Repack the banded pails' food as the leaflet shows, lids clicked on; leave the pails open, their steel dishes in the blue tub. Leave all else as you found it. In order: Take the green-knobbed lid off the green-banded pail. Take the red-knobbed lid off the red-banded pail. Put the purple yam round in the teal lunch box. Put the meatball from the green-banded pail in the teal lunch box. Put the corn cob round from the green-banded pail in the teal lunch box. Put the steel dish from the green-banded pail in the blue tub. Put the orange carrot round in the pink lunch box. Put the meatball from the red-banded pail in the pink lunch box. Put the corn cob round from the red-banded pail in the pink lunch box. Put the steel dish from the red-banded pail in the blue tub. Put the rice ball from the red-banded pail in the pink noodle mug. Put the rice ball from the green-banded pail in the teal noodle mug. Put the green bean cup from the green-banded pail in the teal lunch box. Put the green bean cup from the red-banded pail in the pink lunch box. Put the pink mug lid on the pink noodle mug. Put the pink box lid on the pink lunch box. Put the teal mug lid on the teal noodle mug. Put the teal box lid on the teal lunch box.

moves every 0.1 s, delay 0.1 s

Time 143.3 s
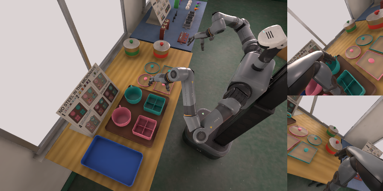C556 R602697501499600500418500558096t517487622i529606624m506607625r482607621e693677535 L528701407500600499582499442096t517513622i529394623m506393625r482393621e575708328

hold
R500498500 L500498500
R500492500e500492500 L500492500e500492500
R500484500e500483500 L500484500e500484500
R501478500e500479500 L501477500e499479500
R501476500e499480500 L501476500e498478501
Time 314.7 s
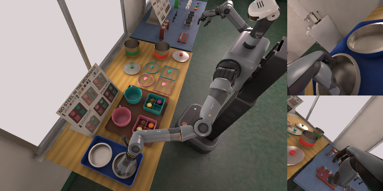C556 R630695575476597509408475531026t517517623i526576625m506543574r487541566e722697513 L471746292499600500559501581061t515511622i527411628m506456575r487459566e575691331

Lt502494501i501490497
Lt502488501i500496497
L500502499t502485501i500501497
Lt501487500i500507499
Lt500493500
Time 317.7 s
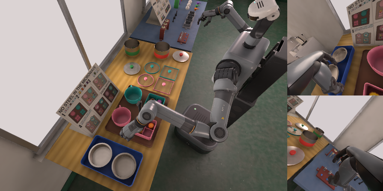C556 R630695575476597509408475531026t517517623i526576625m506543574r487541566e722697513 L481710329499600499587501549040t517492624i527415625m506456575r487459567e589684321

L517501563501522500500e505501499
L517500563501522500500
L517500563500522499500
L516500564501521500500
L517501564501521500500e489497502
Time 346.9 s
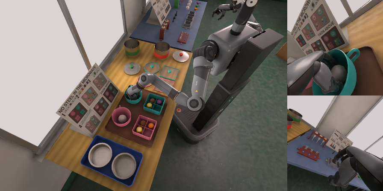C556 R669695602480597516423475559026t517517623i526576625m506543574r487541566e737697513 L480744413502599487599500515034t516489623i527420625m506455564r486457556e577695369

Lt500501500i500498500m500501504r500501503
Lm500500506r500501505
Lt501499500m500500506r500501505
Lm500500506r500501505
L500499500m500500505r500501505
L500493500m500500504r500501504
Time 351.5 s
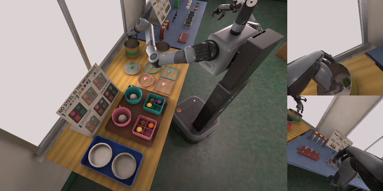C556 R669695601480597516423475559026t517517623i526576625m506543574r487541566e737697513 L476719554504598517597500476036t517490623i527418625m506456575r487460566e523688454

L500530500t500498500i500502500m500500501r500500501
L500534501t500498500i500502500m500501500r500500501
L500535500t500493500i499506500m500500499r500500499
L500534500t500499500i500501500m500500501r500500499
L499529500i500499500m500500501r500499500e504505500
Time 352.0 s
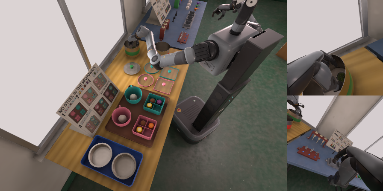C556 R669695602480597516423475559026t517517623i526576625m506543574r487541566e737697513 L476736555504599517597500477027t517484623i526424625m506456574r487460566e526693454

L500523500m500500501r500500501
L500516499500500500500
L501512499t500501500
L500506500
hold
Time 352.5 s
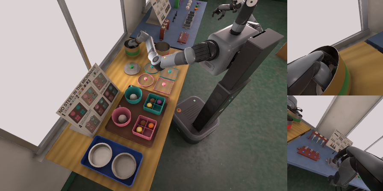C556 R669695602480597516423475559026t517517623i526576625m506543574r487541566e737697513 L477746554504599517597500477030t517486623i526422625m506456575r487460567e528696454

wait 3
Lt500495500i500505500
L500500500
Lt500495500i500505500
Lt500496500i500505500
Lt500501500i500501500
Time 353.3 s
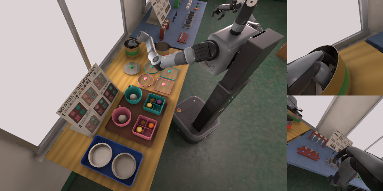C556 R669695602480597516423475559026t517517623i526576625m506543574r487541566e737697513 L476747554504599517597500477024t517482624i526426625m506456575r487460567e528696454

Lt500497499i499504499m500500499r500500499
Lt501492499i500508498m500500497r500500497
Lt501488498i499511497
Li499510498m500500497r500500497
Lt501488498i499511498m500500497r500500497
Lm500500497r500500497
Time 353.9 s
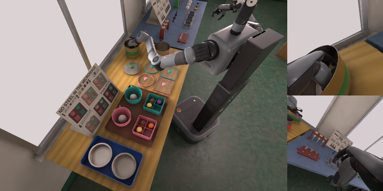C556 R669695602480597516423475559026t517517623i526576625m506543574r487541566e737697513 L477747555504599517597500477022t516481623i526428624m506456572r487460563e528696454

Lm500500497r500500497
Lt503489499m500500497r500500497
L500493500
L500482500m500500497r500499497
L500470500
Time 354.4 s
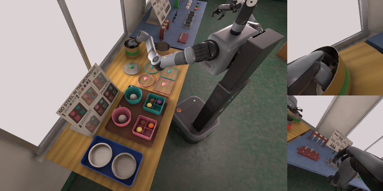C556 R669695602480597516423475559026t517517623i526576625m506543574r487541566e737697513 L477746555504599517597500477022t516481623i526428625m506456567r487460559e528696454

L500459499t502488498m500500497
L500453499m500499498r500499499
L500450500
L501449497499501500500e489481499
L503450490499503500500
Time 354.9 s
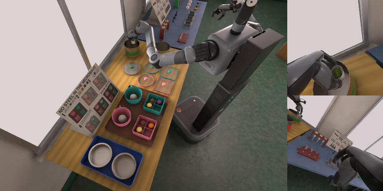C556 R669695602480597516423475559026t517517623i526576625m506543574r487541566e737697513 L477720554504598517597501477022t516481624i526428625m506455564r487458557e524690454

L505457478499506500500
L507468466499509501500
L509481456498512501500
L511492451498514501500
L512498450498514501500
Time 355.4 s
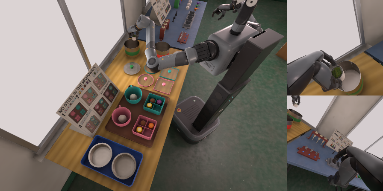C556 R669695602480597516423475559026t517517623i526576625m506543574r487541566e737697513 L480703540504599515593502464022t516480624i526428625m506455564r487458557e519684439

L512500450498514501500e503491442
L512501450498514501500
L512501449497514501500
L512501449497514501500
L512501449498514502500
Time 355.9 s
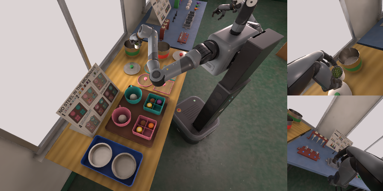C556 R669695602480597516423475559026t517517623i526576625m506543574r487541566e737697513 L487702513504599510580503441022t516480624i526428625m506455564r487458557e522681407

L512501449498514501500
L512501449497514501500
L512501449497513501500
L512502449497513501500
L512502449497514501500
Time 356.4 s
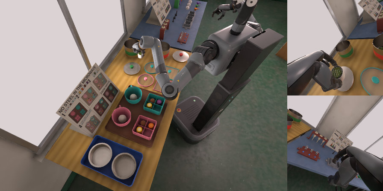C556 R669695601480597516423475559026t517517623i526576625m506543574r487541566e737697513 L494702485503600506562503422022t516480624i526428625m506455564r487458557e539684383

L512501449498514501500
L511501452498513501500
L510501457497511501500
L508501464498510501500
L506501471499508500500
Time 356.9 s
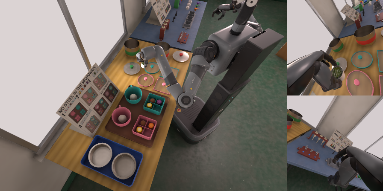C556 R669695601480597516423475559026t517517623i526576625m506543574r487541566e737697513 L501702457500600502539502408022t516480624i526428625m506455564r487458557e559690372

L504501480499505500500
L502501489499502500500
L501500494
L500500498499501499500
hold
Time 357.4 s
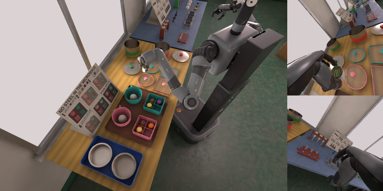C556 R669695601480597516423475559026t517517623i526576625m506543574r487541566e737697513 L503702450499600501533501405022t516480624i526428625m506455564r487458557e566691369

hold
hold
B497500504
B489500518
R500499499 L500500498 B478499537
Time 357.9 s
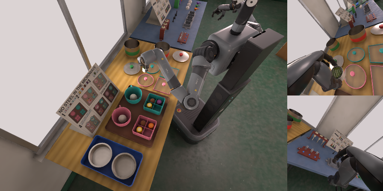C556 R668695601480597515423475558026t517517623i526576625m506543574r487541566e737697513 L503703448500600500533500405022t516480624i526428625m506455564r487458557e566691369

R500498497 L501499495 B468499552
L502499494501499501500 B464498557
B465498555
R500501501 B470499547
R499502503 L499500504 B480499529
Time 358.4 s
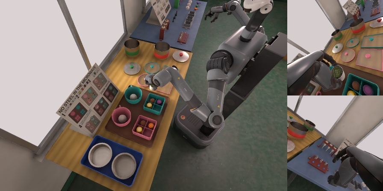C556 R648695588477597512413475542026t517517623i526576625m506543574r487541566e732697517 L517703405499600500552501414022t516480624i526428625m506455564r487458557e593691343

B492500511
R500501502 L498500504
hold
R500501501
hold
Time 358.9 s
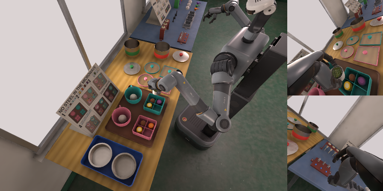C556 R645695587477597511411475539026t517517623i526576625m506543574r487541566e732697517 L520703400499600500554500416022t516480624i526428625m506455564r487458557e601691336

hold
hold
hold
hold
L500500500
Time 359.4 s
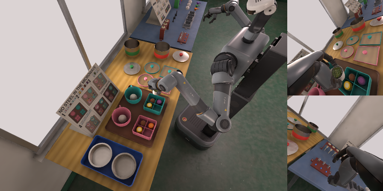C556 R645695586477597511411475539026t517517623i526576625m506543574r487541566e732697517 L520703399499600500554500416022t516480624i526428625m506455564r487458557e601691336

L501501499
L501508496500500499500
L502518493501500499500
L503527490501500498500
L503531487501500497500
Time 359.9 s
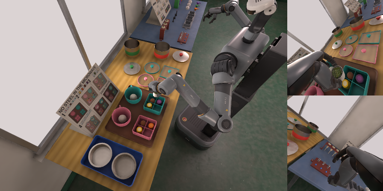C556 R645695586477597511411475539026t517517623i526576625m506543574r487541566e732697517 L520707397500600501554501416022t516480624i526428625m506455564r487458557e604692336

L503531487502500497500
L503529488
L503524490501500499500
L502518493501500498500
L501511495
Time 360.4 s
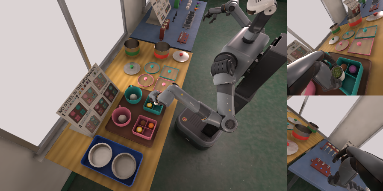C556 R645695586477597511411475539026t517517623i526576625m506543574r487541566e732697517 L523723391505600504554500416022t516480624i526428625m506455564r487458557e612695338

L500506498
L500502499
hold
hold
hold
L501509500500502500500
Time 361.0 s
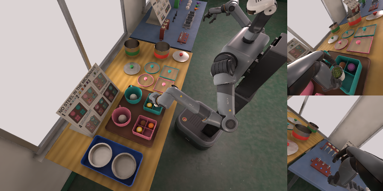C556 R645695586477597511411475539026t517517623i526576625m506543574r487541566e732697517 L523726390506600504554500416022t516480624i526428625m506455564r487458557e613696339

L502519501499503500500
L501522501499502500500
L500522500500501500500
L500521500500501500500
L501518501
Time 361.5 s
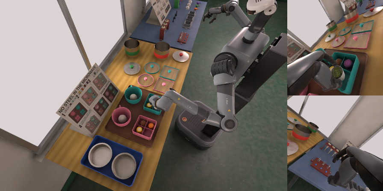C556 R645695586477597511411475539026t517517623i526576625m506543574r487541566e732697517 L523736390506600503551500414022t516480624i526428625m506455564r487458557e614697340

L500514500
L500510500
L500506500
hold
hold
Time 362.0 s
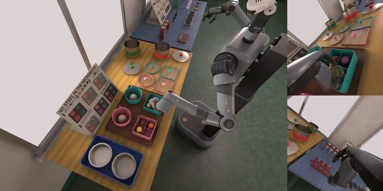C556 R645695586477597511411475539026t517517623i526576625m506543574r487541566e732697517 L523742390506600503551500414022t516480624i526428625m506455564r487458557e615699341

hold
Lt501494499i499506499
Lt500501500i500501500
Li500499500
Lt500501500i500498500
Lt500501500i500498500
hold
L500499500
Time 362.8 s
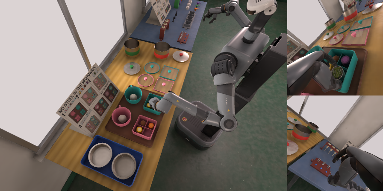C556 R645695586477597511411475539026t517517623i526576625m506543574r487541566e732697517 L523742390506600503551500414026t516483624i526426625m506455564r487458557e615699341

hold
hold
L500499500m500501504r500501504
L500493500t501500500m500501507r500502506
L500483500i500499500m500501507r500501507
L501471501m500500506r500501506
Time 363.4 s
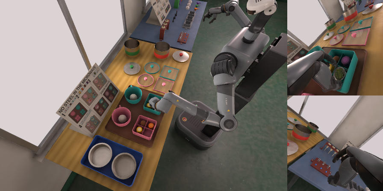C556 R645695586477597511411475539026t517517623i526576625m506543574r487541566e732697517 L523740390506600503551500414026t516483624i526425625m506456567r487459560e614699341

L501460502m500500504r500500504
L500454508500502500500m500500503
L499454518500504501500
L499461529500507502500
L500471539499510502500
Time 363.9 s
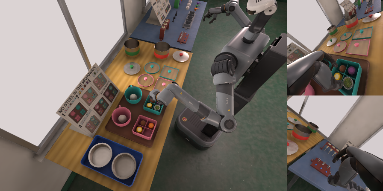C556 R645695586477597511411475539026t517517623i526576625m506543574r487541566e732697517 L523719394505600503548500413026t517483624i526425625m506456574r487460566e609695338

L500482547499512502500
L500492551499512503500
L500497552500512503500
L501499552500513503500
L502500552500513504500
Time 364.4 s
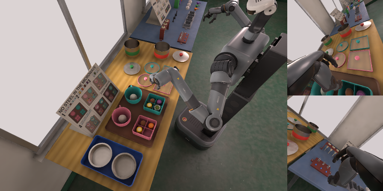C556 R645695586477597511411475539026t517517623i526576625m506543574r487541566e732697517 L523710416501600500531499405026t517483624i526424625m506456574r487460566e589692339

L503500553501512504500
L504500553502512503500e460488517
L505500552502513503500e460487520
L505500552501513504500e461490525
L505499553502513504500
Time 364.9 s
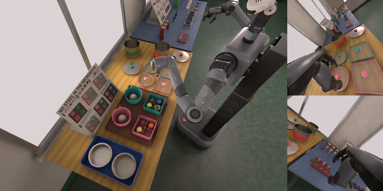C556 R645695586477597511411475539026t517517623i526576625m506543574r487541566e732697517 L525710448495600500504501400026t517483624i526424625m506456574r487460566e565685348

L505499553502513503500
L506500552502513503500
L506500552502512503500
L507500553502512503500
L507500553503513504500
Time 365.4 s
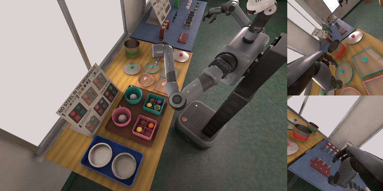C556 R645695586477597511411475539026t517517623i526576625m506543574r487541566e732697517 L527710474490599503482501402026t517483624i526424625m506456574r487460566e546683368

L508500553503513504500
L508500553502513503500
L508500553502513503500
L508500553502513503500
L508500553502513504500
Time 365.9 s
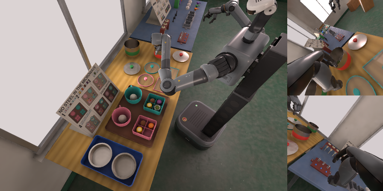C556 R645695586477597511411475539026t517517623i526576625m506543574r487541566e732697517 L530710505485598509457501410026t517483624i526424625m506456574r487460566e538686396

L508500553502514504500
L508500552502513503500
L507503548502512503500
L507508542502511503500
L506514531502508502500
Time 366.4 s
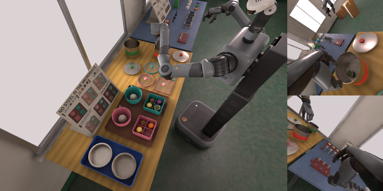C556 R645695586477597511411475539026t517517623i526576625m506543574r487541566e732697517 L533710531482597514439500421026t517483624i526424625m506456574r487460566e539683425

L503519518
L501518507501502501500
L501511501
L501505500
hold
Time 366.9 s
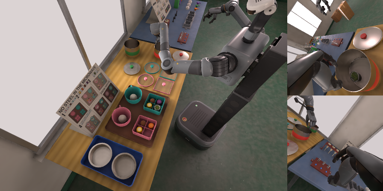C556 R645695586477597511411475539026t517517623i526576625m506543574r487541566e732697517 L534718542481597517431499428026t517483624i526424625m506456574r487460566e543683433

hold
hold
L500510501t500503500i500497500
L500521501501499500500
L500529501
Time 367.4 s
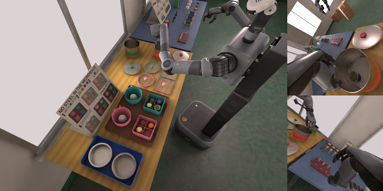C556 R645695586477597511411475539026t517517623i526576625m506543574r487541566e732697517 L535722543481597518431500428028t517484624i526423625m506456574r487460566e543684433

L500533501
L500535500
L499533499
L500528500
L500534497r500500501
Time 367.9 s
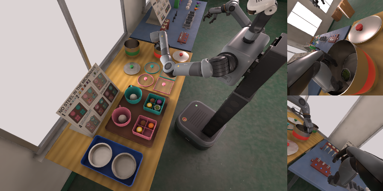C556 R645695586477597511411474539026t517517623i526576625m506543574r487541566e732697517 L535735544480596521431502427030t517486624i526422625m506456574r487460566e546690433

L500539497
L498516505
R501499500 L501505500
hold
L500498498
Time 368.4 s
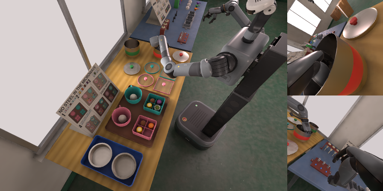C556 R645695587477597511411475539026t517517623i526576625m506543574r487541566e732697517 L535747543481596519431500427031t517486624i526422625m506456574r487460567e549693434

hold
hold
hold
Lt500495500i500505500
hold
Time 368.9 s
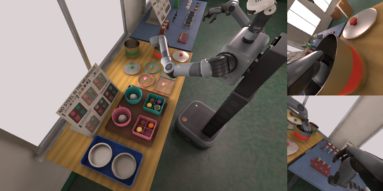C556 R645695587477597511411475539026t517517623i526576625m506543574r487541566e732697517 L535746543481596518431500427030t517486624i526422625m506456574r487460567e549693434

Lt500495500i500505500
R499500500 Lt500496500i500505500
Lt500496500i500505500
Lt500496500i500502500
Lt500497499i500503499
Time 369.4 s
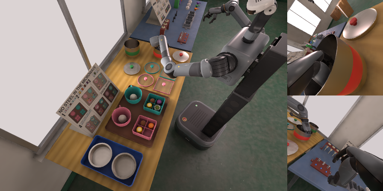C556 R645695586477597511411475539026t517517623i526576625m506543574r487541566e732697517 L535746543481596518431500427022t517481624i526428625m506456574r487460567e549693434

Lt501494499i500506499m500500497r500500497
Li500507498
Lt500493499i499508498m500500497r500500497
Lm500500497r500500497
Lt501492499m500500497r500500497
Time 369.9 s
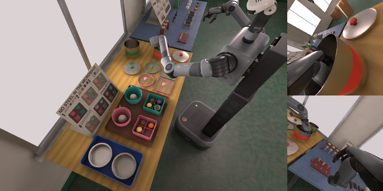C556 R645695586477597511411475539026t517517623i526576625m506543574r487541566e732697517 L535746543481596518431500427020t516480623i526430625m506456571r487460564e549693434

Lm500500497r500500497
L500493500i499508499m500500497r500500497
L500481500t502492499m500500497
L500467500t502491499m500500497r500499498
L500456500i499509498m500500497r500499498
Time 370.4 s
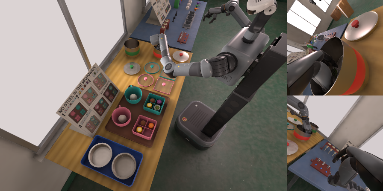C556 R645695587477597511411475539026t517517623i526576625m506543574r487541566e732697517 L535743543481596518431500427020t516480623i526430625m506456567r487460559e548692434

L500450499m500499498
L500447499t501490498r500499499
L497451490499496499500t501489498i499511497m500499499r500499499
L492458476500490499500t502488498i499512497r500499499
L486473463500484500500r500499499e485498461
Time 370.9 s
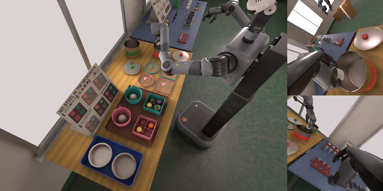C556 R645695587477597511411475539026t517517623i526576625m506543574r487541566e732697517 L534714540480596517435500424020t516479623i526430625m506455564r487458557e542684432

L482488454500480501500
L481498450500479500500
L481501450499479500500
L481501451499478500500
L481501451500478501500
